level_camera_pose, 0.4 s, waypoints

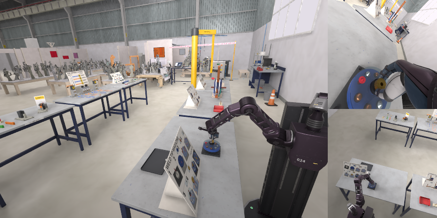R 340 652 1017, 0 100 0, 55 0 84, 21, tips 10 22 104, 21 54 104, 6 58 105, -8 34 52, -17 33 47. Base. Camera 743, -1 35 94, 100 4 0
R585663504500600500555500584021t500500500i500500500m500500500r500500500l500500500 B500500500

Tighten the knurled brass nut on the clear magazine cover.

R586663504500600500578500562005t507528488i498489496m498485493r500500497l500500497
